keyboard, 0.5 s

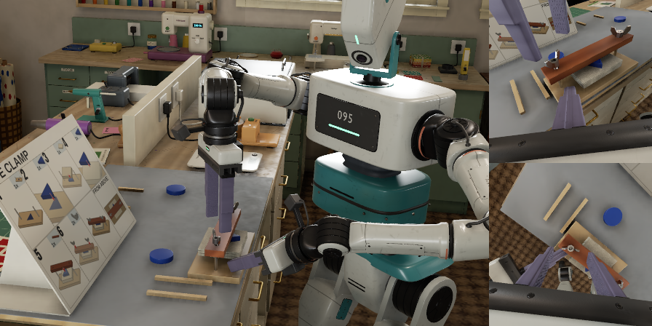R -34 569 1250, 1 100 0, -37 0 93, 69. L 4 670 1242, -68 52 51, 60 1 80, 0. Base. Camera 732, 1 34 94, 100 -3 0

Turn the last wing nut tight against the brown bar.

R> a3 f32 s1 e1
